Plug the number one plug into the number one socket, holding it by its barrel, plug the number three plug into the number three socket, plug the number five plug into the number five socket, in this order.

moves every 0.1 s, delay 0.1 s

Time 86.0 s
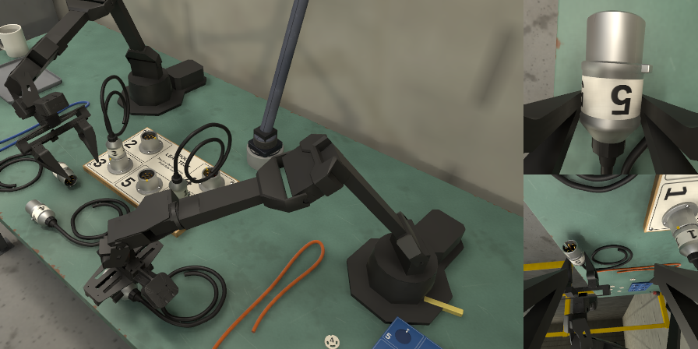C543 R411656420553571454566499575066 L436690371483598510555501584039

hold
hold
L496461502499507507500
L499457504499515507500
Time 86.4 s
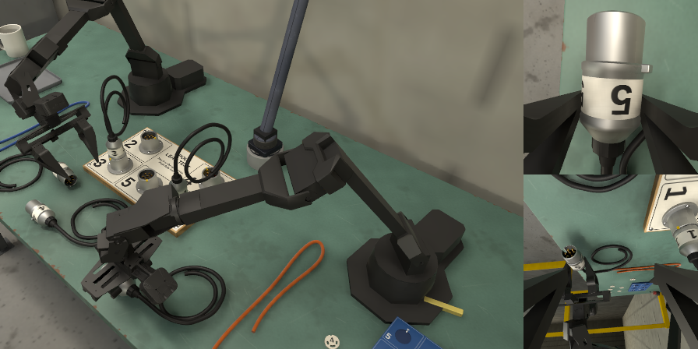C543 R411656420553571454566499575066 L436689371483598510555501583039

L501449507499527507500
L503444509500536508500
L505448511500541506500
L507457511501543505500
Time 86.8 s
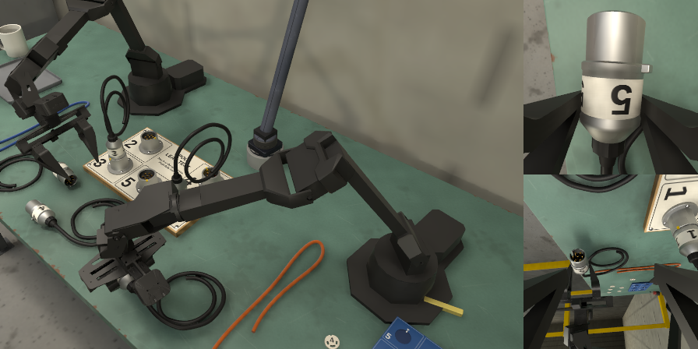C543 R411656420553571454566499575066 L438684373487598515578500563039

L508467512501544503500
L508475512501545503500
L509482512501545502500
L509488513501545501500
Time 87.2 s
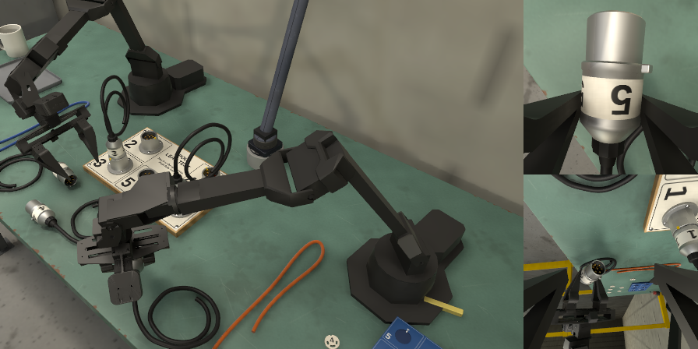C543 R411656420553571454566499575066 L442678376495598521598501519039

L510492512500545501500
L510492512500545501500
L511492512500545501500
L511492512500545500500
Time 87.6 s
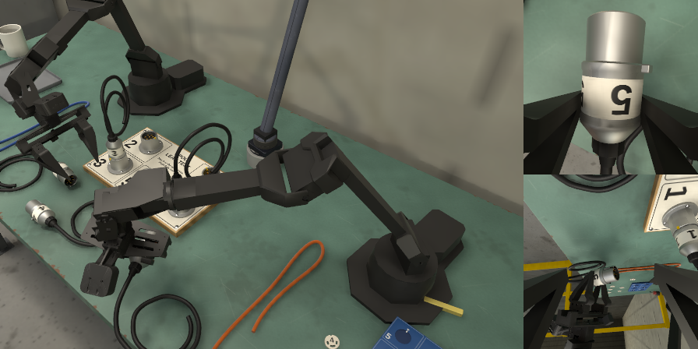C543 R411656420553571454566499575066 L446678380507598521595500469039

L510492512500545500500
L510492511500545500500
L510490511500546501500
L511487510500546501500
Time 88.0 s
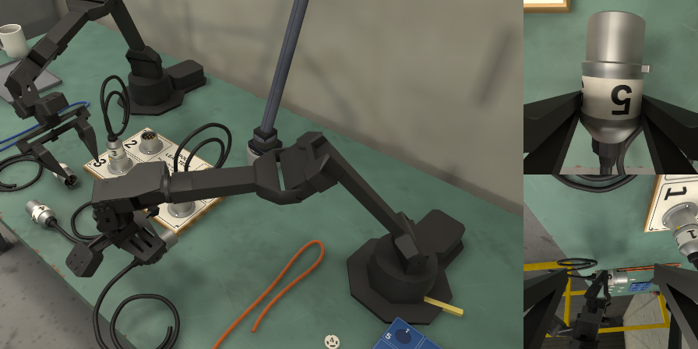C543 R411656420553571454566499575066 L450678383518597516568499427039

L510481510499545503500
L510476510498545504500
L509476510498545505500
L508474511498545505500
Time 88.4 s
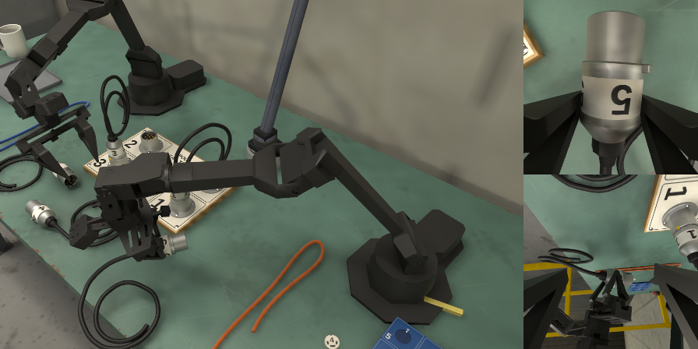C543 R411656420553571454566499575066 L453679385524597505524499403039

L508473511498545506500
L507476511498545506500
L507480511498545506500
L506483510498544506500
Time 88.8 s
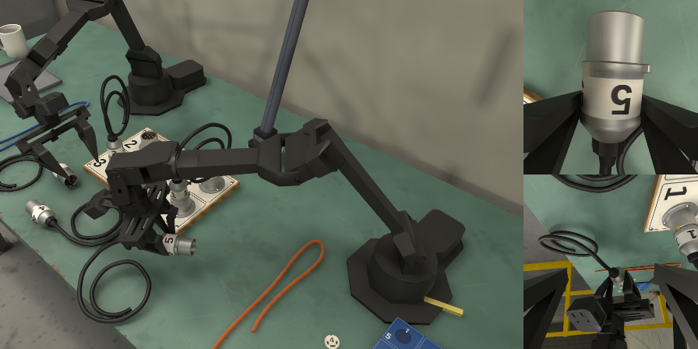C543 R411656420553571454566499575066 L456679388525597492475499403039

L505484509499539506500
L504488508499531505500
L502504505499519504500
L500521502499509502500
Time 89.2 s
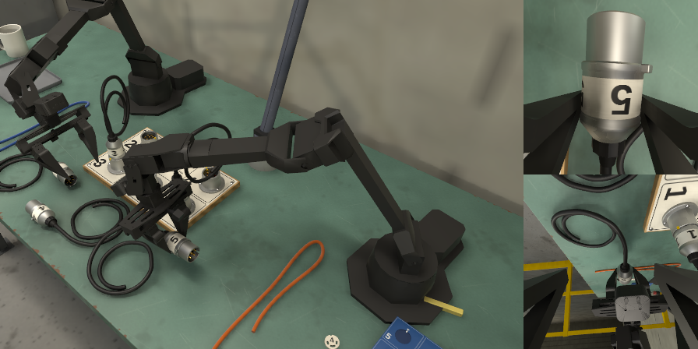C543 R411656420553571454566499575066 L459682391520596482438499421039

L499530501
L498534500
L499532500500501501500
L498524501
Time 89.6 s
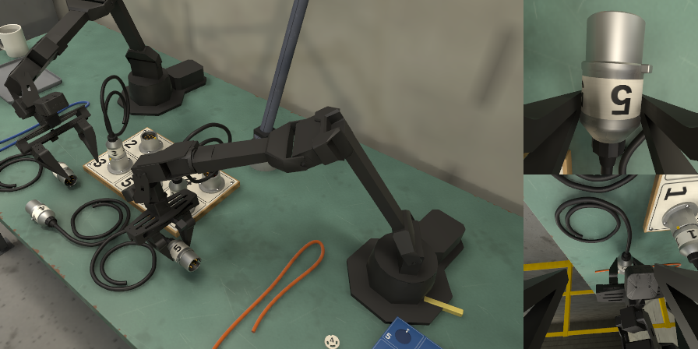C543 R411656420553571454566499575066 L459692391519596481435498424039

L498515501
L498508500
L498503500
hold
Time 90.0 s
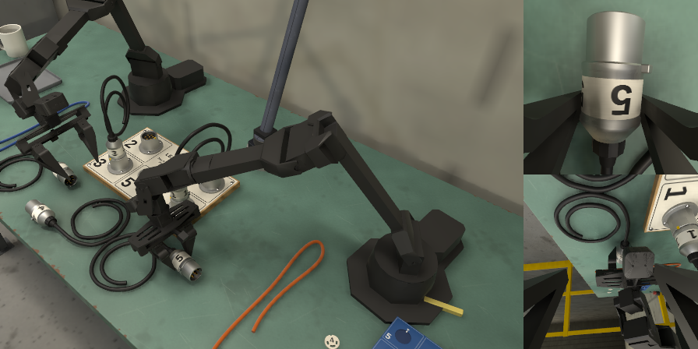C543 R411656420553571454566499575066 L459697391519596481434498425039

hold
L498500500500500501513
hold
hold
hold
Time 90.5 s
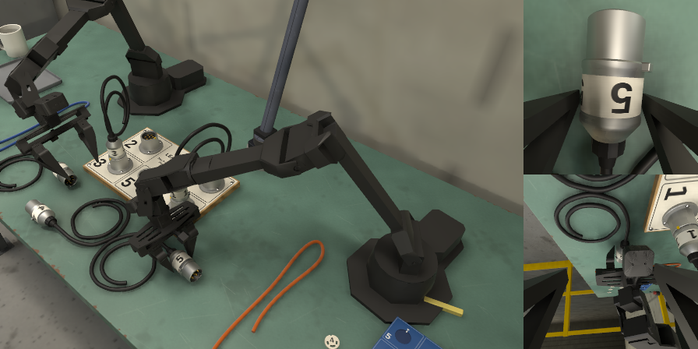C543 R411656420553571454566499575066 L459698391519596481434498425052

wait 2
L494481503500500503514
L489465506501500505500
L487452508501500506500
L489446508
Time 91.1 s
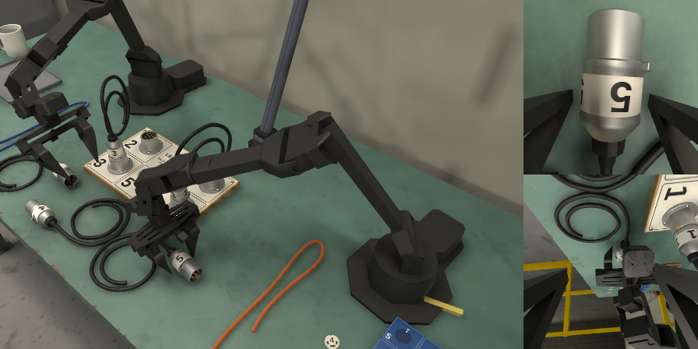C543 R411656420553571454566499575066 L459696391519596481434498425062

L498447502
L508451493500500506500
L521453482
R502484499 L534456471500500505500
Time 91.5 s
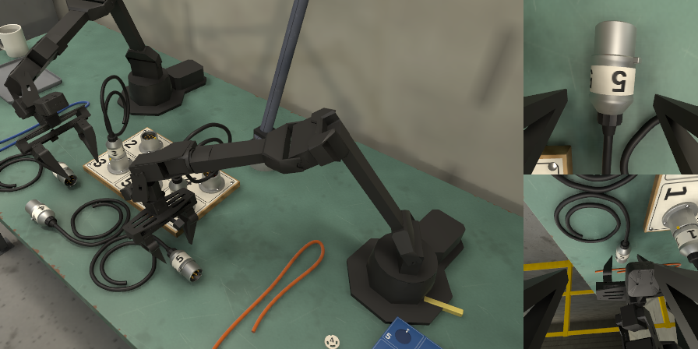C543 R411656420553571454566499575066 L459687392518596481434498425066

R511488496 L542456465500500505500
R523495492496501500500 L546457463
R539506483496502500500 L549459463500500505500
R550517474496502499500 L550462463
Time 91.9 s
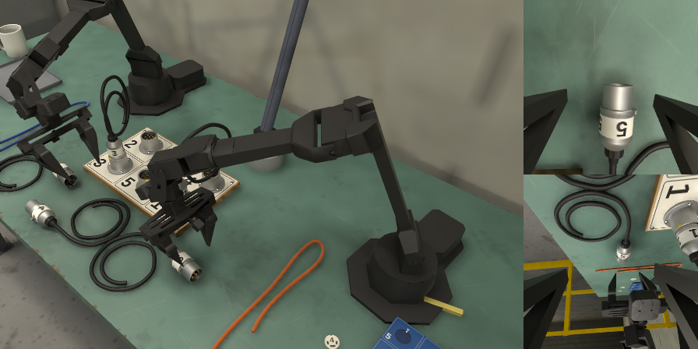C543 R414656418553571453567500574066 L472679382519596481434498425066

R556529468497502499500 L552464463
R558538466497502499500 L553466463
R557538464497503499500 L554467463500499504500
R556536463496503499500 L554468464499499503500
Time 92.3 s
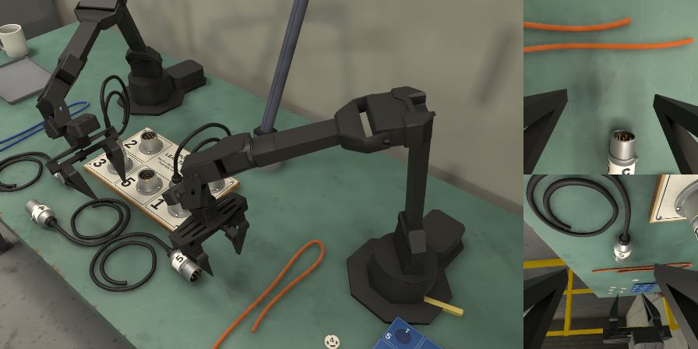C543 R430667409552570450568501573066 L489671371518596481434498425066

R555532466496503499500 L552469466
R552526472496503499500 L550471469
R545517480 L541476475
R536508487497502499500 L531481481
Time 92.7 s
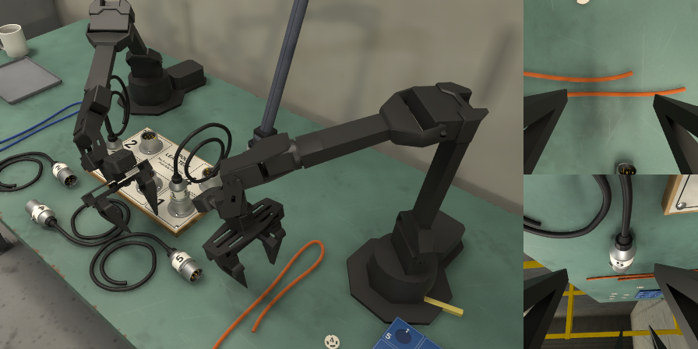C543 R446679400550569448571502571066 L504665361518596481434498425066

R523500492 L519486488
R513494494 L511490493
hold
hold
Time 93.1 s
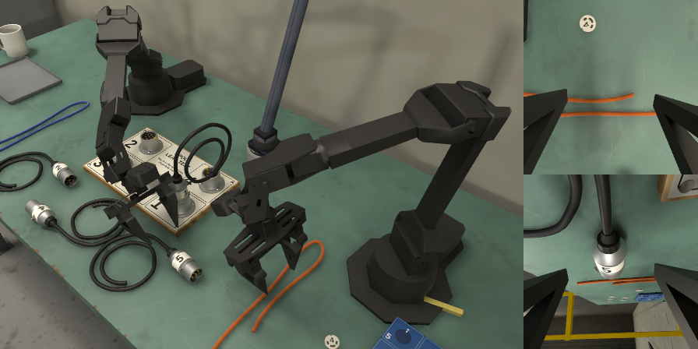C543 R453682399550568447571502570066 L510663358518597481435498424066

R509495485497501499488
R516501475
R522511471497501499500
R524519473
